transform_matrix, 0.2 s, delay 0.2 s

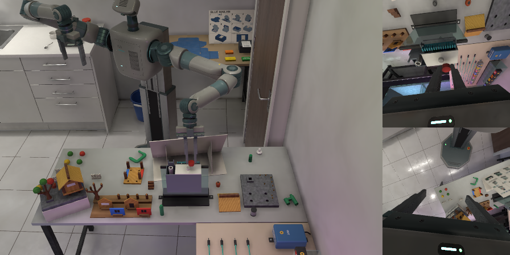R 425 -120 584, 0 0 -100, 0 100 0, 128. L 554 679 319, 41 26 -87, -53 85 0, 28. Base. Camera 1568 1302 1491, -66 -40 -63, -51 86 -2
right matrix: -1.000 0.001 -0.003 0.425 0.001 1.000 0.002 -0.120 0.003 0.002 -1.000 0.584; gripper: 0.128
left matrix: -0.738 -0.533 0.413 0.554 -0.464 0.846 0.263 0.679 -0.489 0.002 -0.872 0.319; gripper: 0.028
base: 0.000 0.000 0.000

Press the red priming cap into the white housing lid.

right matrix: -1.000 0.001 -0.002 0.425 0.001 1.000 0.003 -0.120 0.002 0.003 -1.000 0.584
left matrix: -0.754 -0.504 0.422 0.560 -0.439 0.864 0.247 0.667 -0.489 0.001 -0.872 0.304; gripper: 0.000
